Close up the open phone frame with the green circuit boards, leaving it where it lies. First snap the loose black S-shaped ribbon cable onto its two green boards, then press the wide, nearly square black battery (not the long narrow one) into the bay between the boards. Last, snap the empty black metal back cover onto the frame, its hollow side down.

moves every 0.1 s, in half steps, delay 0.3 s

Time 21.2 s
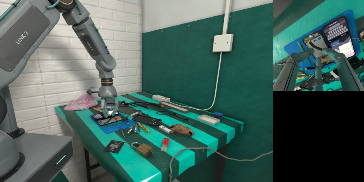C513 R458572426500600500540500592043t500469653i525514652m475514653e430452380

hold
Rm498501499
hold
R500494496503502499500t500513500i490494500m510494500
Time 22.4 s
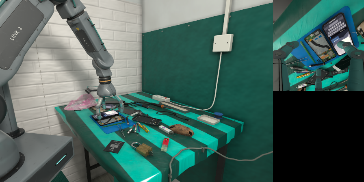C513 R459568423505600508550491586113t500434647i555532647m445532647e427447373

R513478445525540493500t500508500i496498500m504497500
R514482439520542497500t500508500i496498500m504498500
R514484434515544502500t500508500i498499500
R516486431509544505500t500501500i494497499m506497499
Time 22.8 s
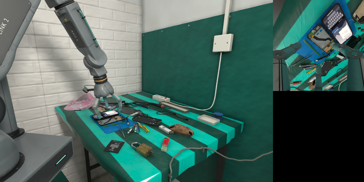C513 R461564416516597521564474572090t500442647i543525647m456525647e423441363

R516488431504546509500t500515498i477487494m523487494
R519490430503546511500t500506499i494496499m506496499
R519494430503546511500t500502500i506503501m494503501
R518496428504546509500
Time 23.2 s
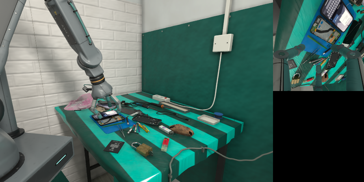C513 R463561408521594526577468555079t500450647i540523647m460524647e421438356

R519498426505548507500
R519500426502548508500
R519504426499546511500
R520506428495546513500
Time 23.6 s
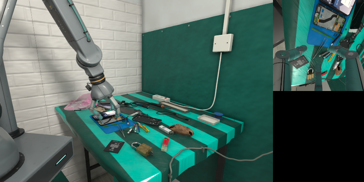C513 R466560396522595522591472530070t500455647i536521646m464521646e420436350

R520508428494544515500
R519512430495544513500
R520516428498544512500
R517518434500542509500
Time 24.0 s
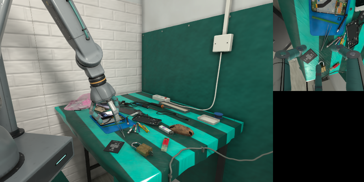C513 R469561385522596517597477506075t500455647i539523647m460523647e421435346

R514518443502536505500
R510514458503526502500
hold
hold
